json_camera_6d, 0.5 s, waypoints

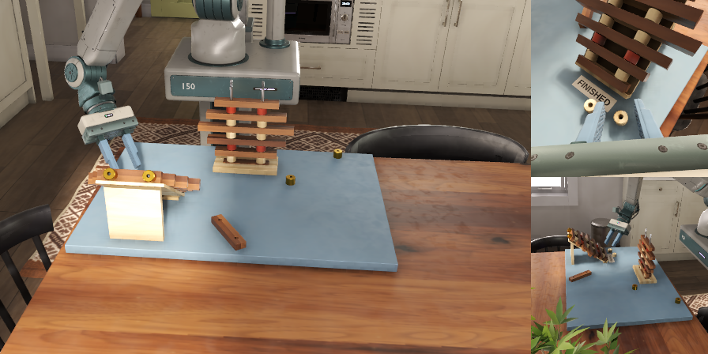R -295 -25 1221, 42 89 -15, -79 28 -55, 38. Camera 1402, 3 -88 -48
{"arm": {"position": [-0.295, -0.025, 1.221], "rotation": [0.453, -0.351, -0.820, -0.786, 0.277, -0.553], "gripper": 0.038}}

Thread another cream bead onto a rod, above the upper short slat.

{"arm": {"position": [-0.295, 0.003, 1.237], "rotation": [0.453, -0.351, -0.820, -0.786, 0.278, -0.553], "gripper": 0.038}}
